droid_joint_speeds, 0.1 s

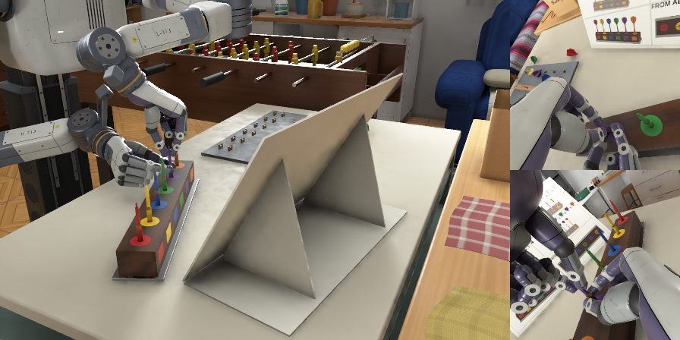R joints -13 17 -42 122 -60 -51 145, 452 -54 73, 77 58 -27, 60 -80 0, 0, tips 15 37 124, 16 55 125, 6 45 64, -10 42 57, -22 41 53. L joints 82 -2 -98 95 63 -115 149, 454 -48 109, 1 0 -100, -58 -81 0, 0, tips 15 -38 124, 17 -54 126, 7 -43 71, -10 -40 64, -21 -40 57. Torso joints 657. Base. Camera 1149 -628 448, -58 71 -40, 77 63 0

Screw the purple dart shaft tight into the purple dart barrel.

[0.01, -0.01, -0.01, 0.05, 0.04, -0.04, -0.07, 1.00, 0.000, 0.000, 0.000, 0.000, 0.000, 0.000, 0.000, 0.000, 0.000, 0.000, 0.000, 0.000, 0.000, 0.000, 0.000, 0.45, 0.24, -0.40, 0.65, -0.24, 0.76, -0.93, 1.00, 0.000, 0.000, 0.000, 0.000, 0.000, 0.000, 0.000, 0.000, -0.014, 0.000, 0.000, -0.010, 0.000, 0.000, 0.000, -0.020, 0.000, 0.000, 0.00]
